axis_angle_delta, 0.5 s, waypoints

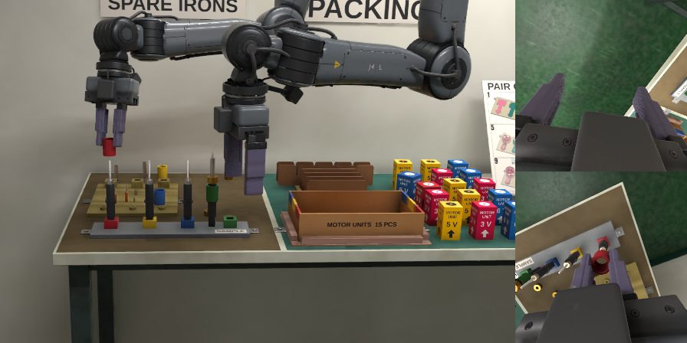R 543 -109 191, 12 24 -96, 90 -44 0, 23. L 383 253 205, 0 0 -100, 0 -100 0, 94. Base. Camera 736 1310 528, -32 -91 -27, -94 33 3

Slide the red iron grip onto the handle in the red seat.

right position: 0.0 0.0 -3.8; rotation: 0.68 0.71 -0.20 0.1; gripper: 0.0
left position: 0.0 0.0 0.0
